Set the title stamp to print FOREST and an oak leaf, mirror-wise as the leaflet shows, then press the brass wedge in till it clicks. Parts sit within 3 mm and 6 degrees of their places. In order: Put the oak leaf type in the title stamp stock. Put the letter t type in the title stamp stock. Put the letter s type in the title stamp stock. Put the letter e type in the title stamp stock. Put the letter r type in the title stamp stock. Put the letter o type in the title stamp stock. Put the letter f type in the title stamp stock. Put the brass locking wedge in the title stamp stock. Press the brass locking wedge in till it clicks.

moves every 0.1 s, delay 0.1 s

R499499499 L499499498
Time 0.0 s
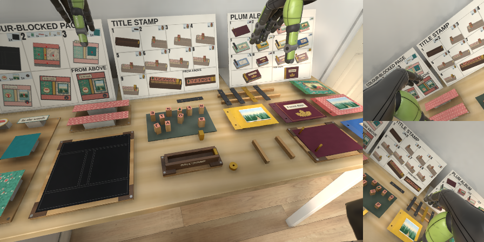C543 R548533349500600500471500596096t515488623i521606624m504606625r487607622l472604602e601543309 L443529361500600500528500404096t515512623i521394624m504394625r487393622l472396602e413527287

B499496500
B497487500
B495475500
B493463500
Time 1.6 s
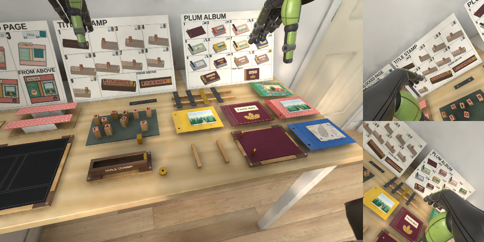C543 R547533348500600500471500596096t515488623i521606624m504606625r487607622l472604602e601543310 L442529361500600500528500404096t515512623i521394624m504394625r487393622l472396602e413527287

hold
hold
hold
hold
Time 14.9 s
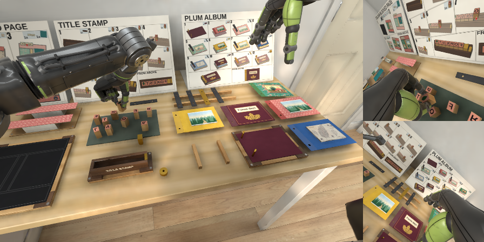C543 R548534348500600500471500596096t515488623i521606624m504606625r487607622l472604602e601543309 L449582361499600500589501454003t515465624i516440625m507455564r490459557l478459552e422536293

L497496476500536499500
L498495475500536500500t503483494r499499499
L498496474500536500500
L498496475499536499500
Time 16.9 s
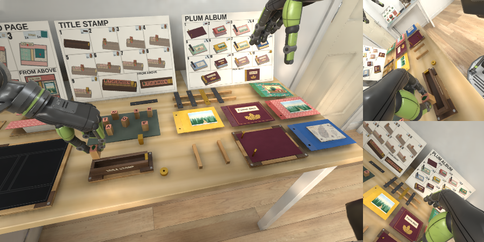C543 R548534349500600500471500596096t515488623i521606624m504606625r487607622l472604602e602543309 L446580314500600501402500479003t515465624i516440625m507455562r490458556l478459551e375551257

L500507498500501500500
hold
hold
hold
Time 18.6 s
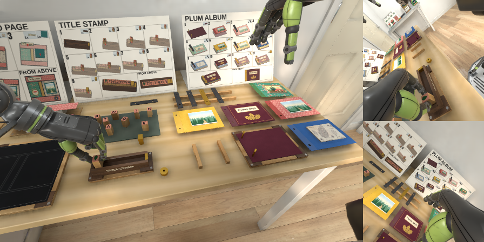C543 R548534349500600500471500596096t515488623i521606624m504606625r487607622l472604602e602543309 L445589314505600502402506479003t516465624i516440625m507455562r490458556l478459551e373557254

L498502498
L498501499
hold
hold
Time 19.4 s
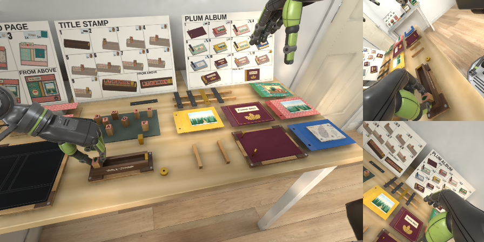C543 R548534349500600500471500596096t515488623i521606624m504606625r487607622l472604602e602543309 L444590314505600502402506479004t516466624i516439626m507455562r490458556l478459551e372558253

Lt500505500i500495500
Lt499509500i499492500m500500502r500502503l500501503
Lt499507500i499495500m500502507r500502506
Lm500501508r501502506l501503504
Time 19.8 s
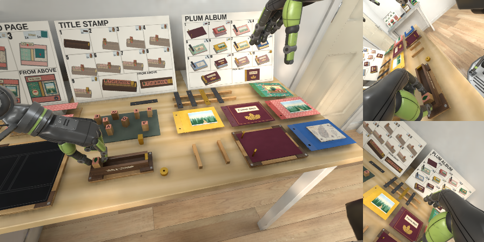C543 R548534349500600500471500596096t515488623i521606624m504606625r487607622l472604602e602543309 L444590314505600502402506479012t516471625i516434626m507455563r490458557l478459552e373558253

Lm500501508r500500503l501501504
Lm500501504r500500502l501501504
Lm500500503r500500502l500499503
L500496498m500500502r500500502l500500502
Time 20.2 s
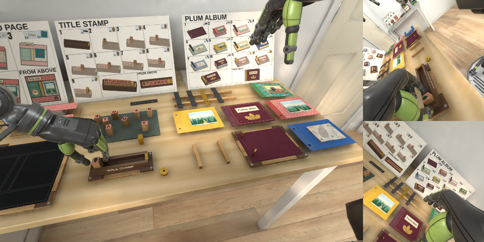C543 R548534349500600500471500596096t515488623i521606624m504606625r487607622l472604602e602543309 L444590314505600502402506479016t515475624i515431626m507457572r490460562l479461557e372558253

L500492498r500500502
L499487499r500500502
L499485500
L499486502500497500500
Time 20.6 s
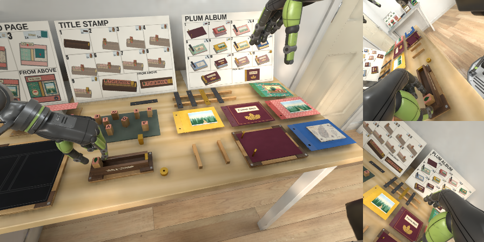C543 R548534349500600500471500596096t515488623i521606624m504606625r487607622l472604602e602543309 L444587313505600502402506479017t515475624i515431626m507457574r490460565l478461559e373557253

L499489506500492500500
L497492511500486500500
L496496516499481501500e500492500
L495499521499475501500e500491500
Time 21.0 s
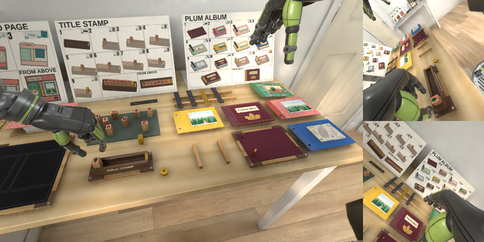C543 R548534349500600500471500596096t515488623i521606624m504606625r487607622l472604602e602543309 L444583316505600502405505469017t515475624i515431626m507457574r490460566l478461559e373554253

L494500525500470501500e500490500
L493501527500468501500
L494500528500467501500
L494502528500467501500
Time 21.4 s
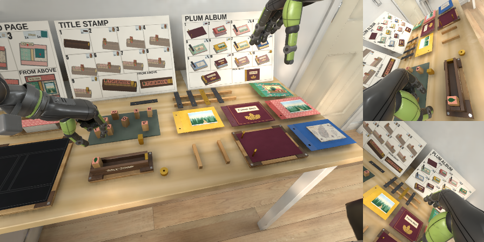C543 R548534349500600500471500596096t515488623i521606624m504606625r487607622l472604602e602543309 L441583327503600502426503433017t515475624i515431626m507457574r490460566l478461559e373550254

L494502528500467501500
L493502528499467501500
L493503528499467501500
L494504528500468501500e517490523
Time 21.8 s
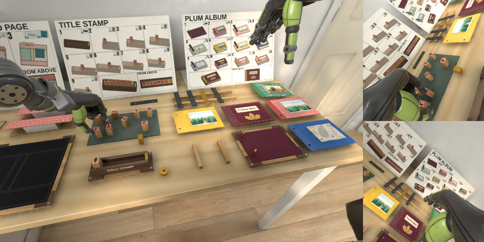C543 R548534349500600500471500596096t515488623i521606624m504606625r487607622l472604602e602543309 L438584340501600501466502406017t515475624i515431626m507457574r490460566l478461559e377547261

L494504527500468501500e519490524
L494503523499471501500e520494524
L495503519499477500500
L497504514500484500500
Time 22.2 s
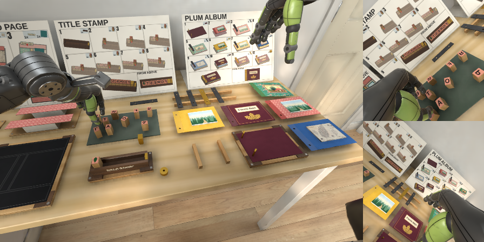C543 R548534349500600500471500596096t515488623i521606624m504606625r487607622l472604602e602543309 L436585350501600501506501400017t515475624i515431626m507457574r490460566l478461559e385544271

L498505508500489501500
L498503503500494501500
hold
hold
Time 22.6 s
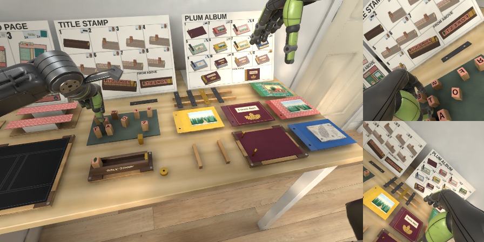C543 R548534349500600500471500596096t515488623i521606624m504606625r487607622l472604602e602543309 L435587356500600500529500404017t515475624i515431626m507457574r490460566l478461559e389544275

hold
L499500499
L498502501
L498503502500501500500
L498504501
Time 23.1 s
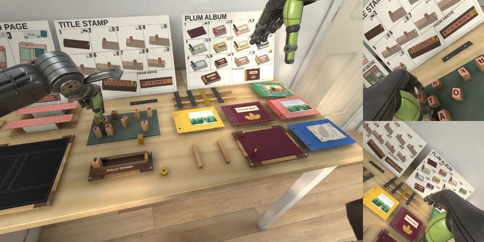C543 R548534349500600500471500596096t515488623i521606624m504606625r487607622l472604602e602543309 L434588356500600500529500404017t515475624i515431626m507457574r490460566l478461559e389544275

L498504500
L498504499
L499504499
L500505499
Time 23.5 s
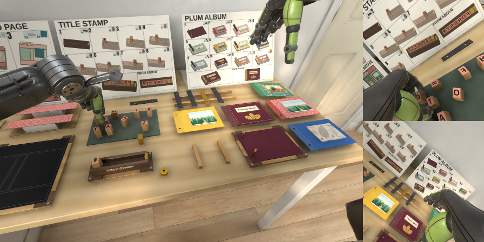C543 R548534349500600500471500596096t515488623i521606624m504606625r487607622l472604602e602543309 L434590357500600500528500404017t515475624i515431626m507457574r490460566l478461559e389546275

L500505499
L500505499
L499505499
L499504499
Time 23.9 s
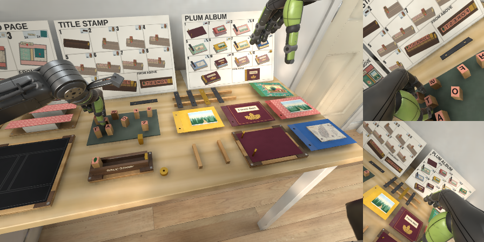C543 R548534349500600500471500596096t515488623i521606624m504606625r487607622l472604602e602543309 L434593357500600500528500404017t515475624i515431626m507457574r490460566l478461559e389547276

L499502499
hold
hold
L500499497t500497500i500503500
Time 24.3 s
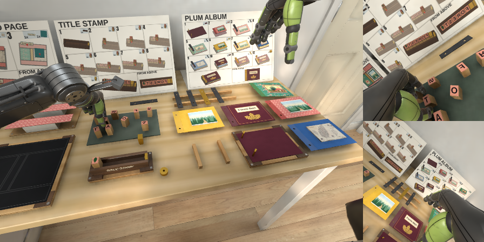C543 R548534349500600500471500596096t515488623i521606624m504606625r487607622l472604602e602543309 L434594357500600500528500404017t515475624i515431626m507457574r490460566l478461559e389548276

L501499496t500495500i500506500
Lt500495500
L500498498t500495500i500506500
L499495498t500496500i500506500
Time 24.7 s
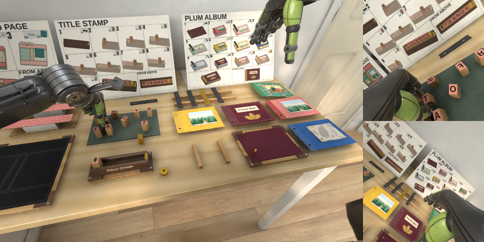C543 R548534349500600500471500596096t515488623i521606624m504606625r487607622l472604602e602543309 L434594356500600500528500404010t515471624i515436626m507457574r490460566l478461559e388548275

L499491499t500498500i500502500
L500487499t500494498i501507498
L500483499t501487496i502513495m500500497r500500497l501499498
L500481499t502482494i503517493
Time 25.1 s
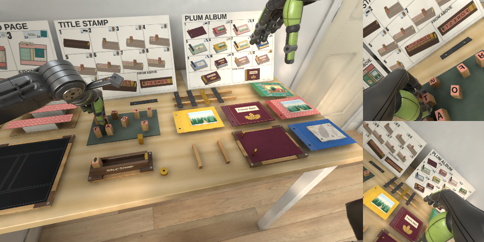C543 R548534349500600500471500596096t515488623i521606624m504606625r487607622l472604602e602543309 L434591356500600500528500404008t515470625i515438626m507457574r490460566l478461559e388546275

L500481498501501500500i503516494m500500497r500500497l501499497e500488498
L502482493t502482494i503517494m500500497r500500497e498489496
L504484485500502500500m500500497l500500498
L508487476m500500497r500500497l500500498
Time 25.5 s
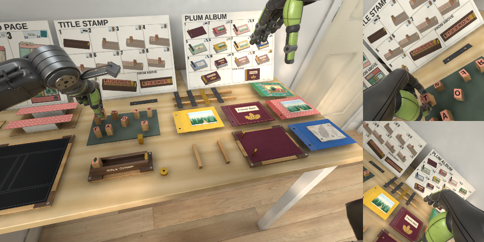C543 R548534349500600500471500596096t515488623i521606624m504606625r487607622l472604602e602543309 L435584355500600501527501404006t515469624i516439625m507457570r490460562l479460556e388542274

L511491468500503500500
L514494458500503500500m500500497r500499497l500499498
L517495451500503500500e490494486
L519495448e491492487
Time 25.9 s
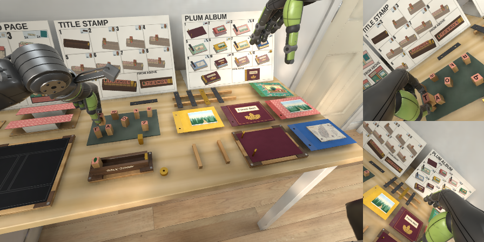C543 R548534349500600500471500596096t515488623i521606624m504606625r487607622l472604602e602543309 L439580342500600501523501403006t515468624i516439625m507456567r490460559l479460554e384541270

L519496449499502499500m500499497r500499498l500499498e494493490
L516497456499503499500e496494492
L512500464
L509504474499501500500r499499499
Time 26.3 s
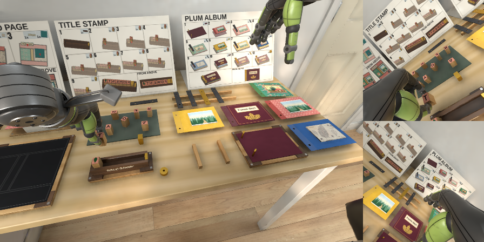C543 R548534349500600500471500596096t515488623i521606624m504606625r487607622l472604602e602543310 L447579321500600501520501402006t515468624i516439625m507456563r490459557l478458552e381538265

L506507483
L503508491
L501507496
L500504499
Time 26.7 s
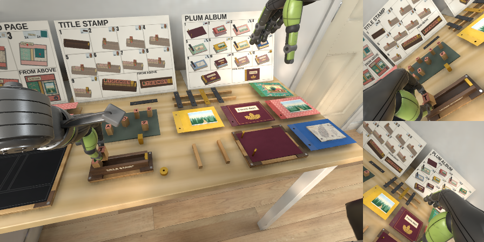C543 R548534349500600500471500596096t515488623i521606624m504606625r487607622l472604602e602543310 L450581314500600501519501402006t515468624i516439625m507455563r490458556l478458551e381538265

hold
hold
hold
L498500499
L497502499502500499500
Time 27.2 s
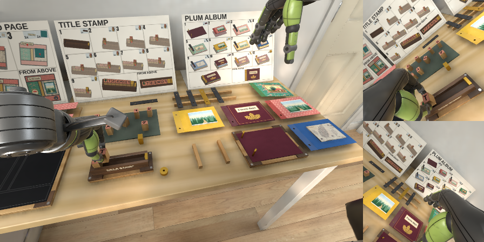C543 R548534349500600500471500596096t515488623i521606624m504606625r487607622l472604602e602543310 L450582314500600500519500402006t515468624i516439625m507455563r490458556l478458551e381539265

L496504499503500499500
L496504499503499499500
L496504499
L497504499
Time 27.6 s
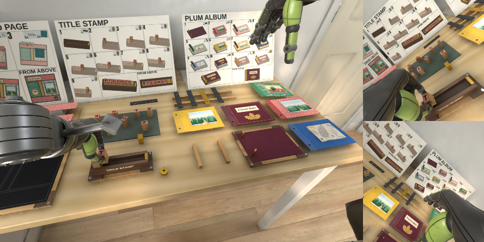C543 R548534349500600500471500596096t515488623i521606624m504606625r487607622l472604602e602543310 L449584314501600504520503402006t515468624i516439625m507455563r490458556l478458551e380540263

L498504498
L499505498
L500505499
L500505499
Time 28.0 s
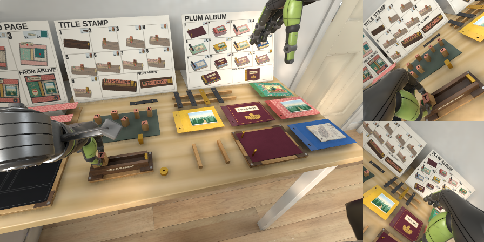C543 R548534349500600500471500596096t515488623i521606624m504606625r487607622l472604602e602543310 L448587314501600504520503402006t515468624i516439625m507455563r490458556l478458551e379542263

L500505499
L499504499
L498504499
L498503499
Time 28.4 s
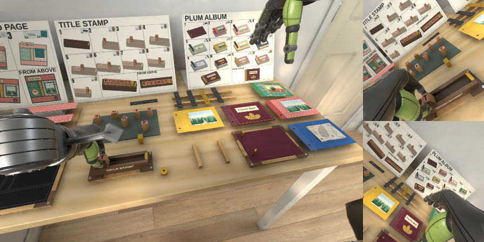C543 R548534349500600500471500596096t515488623i521606624m504606625r487607622l472604602e602543310 L448589314502600504520504402006t515469624i516439625m507455563r490458556l478458551e379543263

L498502498
L498501498
L498500499
hold
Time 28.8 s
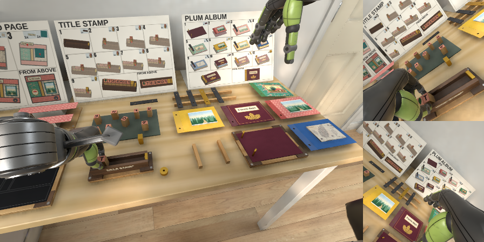C543 R548534349500600500471500596096t515488623i521606624m504606625r487607622l472604602e602543310 L447590314502600504520504402006t515468624i516439625m507455563r490458556l478458551e378544262

hold
Lt502486496i502515495r500499500
Lt501494498i501506498
Lt500501500i500499500r500501500
Lt500503500i500497500r500501500
Lt500504500i500496500
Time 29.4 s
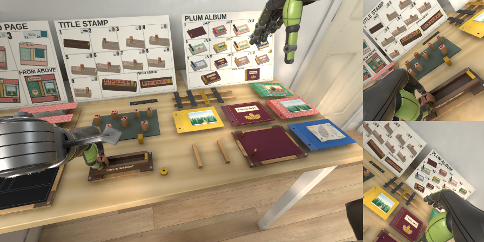C543 R548534349500600500471500596096t515488623i521606624m504606625r487607622l472604602e602543310 L447590314502600504520503402008t515469624i516438625m507455563r490457556l478458551e378544262

Lt500506500i500493500m500500503r500500503l501502502
L500499499t500504500i500495500m500501504r500501504l500501503
Lm499500507r500501507l501502505
Lm499500506l500501504
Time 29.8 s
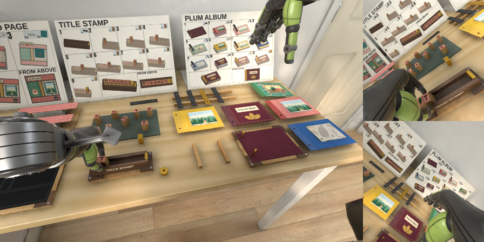C543 R548534349500600500471500596096t515488623i521606624m504606625r487607622l472604602e602543310 L447590314501600504520503402017t515475624i516432626m507456565r490459559l478459553e378544262

L500496499m500500506r500500504
L500492499i499500500m500500502r500500502l500500502
L500488499m500500502r500500502
L500486499m500500502l501500502
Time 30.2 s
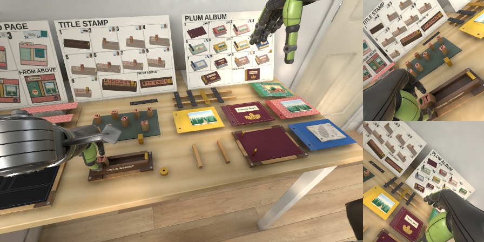C543 R548534349500600500471500596096t515488623i521606624m504606625r487607622l472604602e602543310 L447589314501600504520504402017t515476624i516431625m506456572r490459564l478460557e378543262

L499486503500497500500
L498487508500492500500r500500501
L497492516500485500500e514490516
L497496523499480500500e519490522
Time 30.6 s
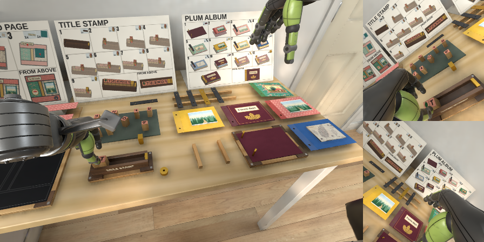C543 R548534349500600500471500596096t515488623i521606624m504606625r487607622l472604602e602543310 L447583316501600504525503403017t515476624i515431626m506456574r490459566l479460559e380541264

L496499531499473501500
L495501537499467501500e532490532
L495503540499465500500e538481530
L495502540500464500500e542474526
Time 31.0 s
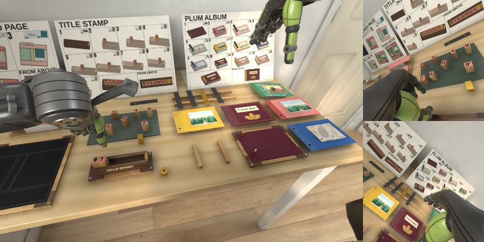C543 R548534349500600500471500596096t515488623i521606624m504606625r487607622l472604602e602543309 L445583328500600502560502420017t515476624i515431626m506456574r490459566l479460559e390537275

L494501540500464501500e546478525
L494501540500464501500e549485524
L494502538500466500500e547497523
L494502536501469500500e546509523
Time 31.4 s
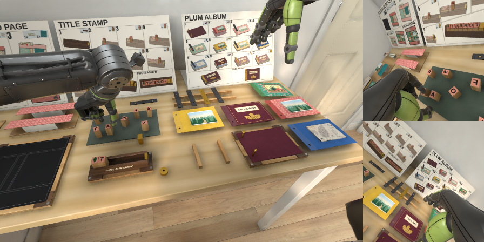C543 R548534349500600500471500596096t515488623i521606624m504606625r487607622l472604602e601543309 L443584346499600500592501462017t515476624i515431626m506456574r490459566l479460559e409528286

L494503532501472500500e545517521
L495502528501476500500e544522518
L496503523501480500500e543526515
L497504516501485500500e539524512
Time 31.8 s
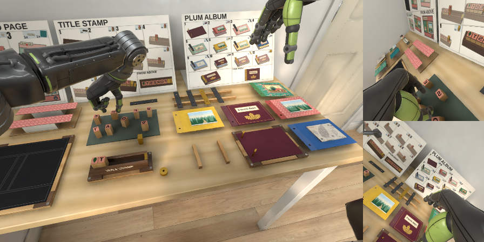C543 R548534348500600500471500596096t515488623i521606624m504606625r487607622l472604602e601543309 L441586360499600500600501503017t515476624i515431626m506456574r490459566l479460559e429534295

L497504509500490500500
L497502503
L498500500501499500500
hold
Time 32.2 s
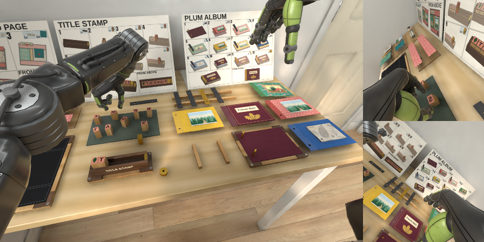C543 R548534348500600500471500596096t515488623i521606624m504606625r487607622l472604602e601543309 L441588365500600499598500519017t515476624i515431626m506456574r490459566l479460559e441541297

hold
L499500498
L498501498500501500500
L497503497
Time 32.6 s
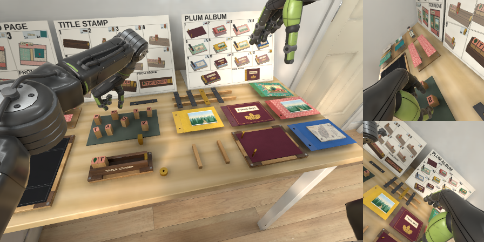C543 R548534348500600500471500596096t515488623i521606624m504606625r487607622l472604602e601543309 L441588365500600500598500519017t515476624i515431626m506456574r490459566l479460559e440541298

L496504497500501500500
L497505497
L499505498
L500505499
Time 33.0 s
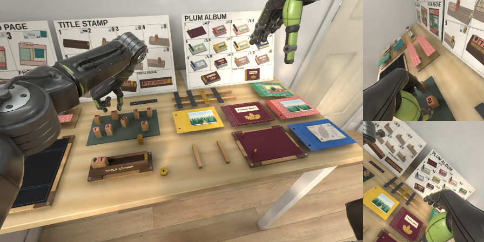C543 R548534348500600500471500596096t515488623i521606624m504606625r487607622l472604602e601543309 L440590365500600500598500517017t515476624i515431626m506456574r490459566l479460559e438541297

L500505499
L499505498
L498505498
L499504499
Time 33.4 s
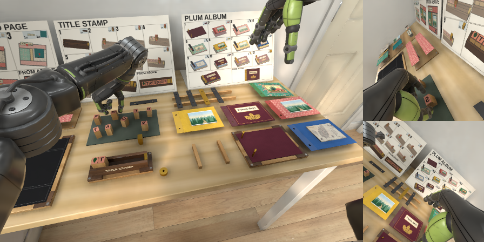C543 R548534348500600500471500596096t515488623i521606624m504606625r487607622l472604602e601543309 L440592365500600500598500517017t515476624i515431626m506456574r490459566l479460559e437543298

L500503499
L500502498
hold
hold
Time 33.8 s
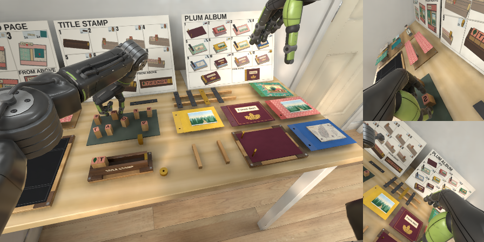C543 R548534348500600500471500596096t515488623i521606624m504606625r487607622l472604602e601543309 L440594365500600500598500517017t515476624i515431626m506456574r490459566l479460559e437544298

hold
Lt500496500i500506500
hold
Lt500496500i501506500
Lt500496500i501506500
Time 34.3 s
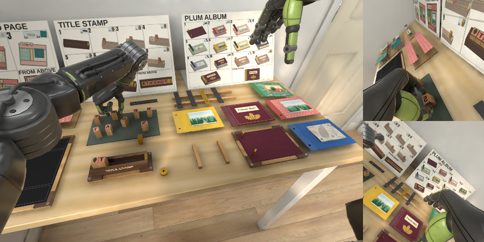C543 R548534348500600500471500596096t515488623i521606624m504606625r487607622l472604602e601543309 L440594365500600500598500517013t515473624i515435626m506456574r490459566l479460559e437544298

Li501506500
Lt500499500i500504500
Lt500495499i500506498m500500499r500500499
Lt501488497i502512496m500500497r500500497l500500498
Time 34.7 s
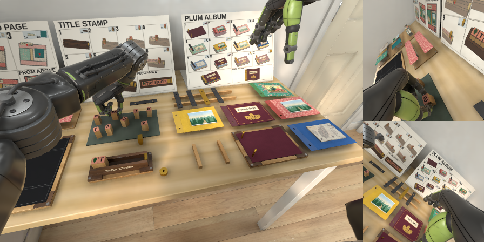C543 R548534348500600500471500596096t515488623i521606624m504606625r487607622l472604602e601543309 L440594365500600500598500517009t515471625i516439626m506456574r490459566l479460559e437544298

Lt502482494i503516493
Lm500500497r500500497l501500497
L499498499t501482495i502517494m500500497r500500497
L499494499m500500497l501499498
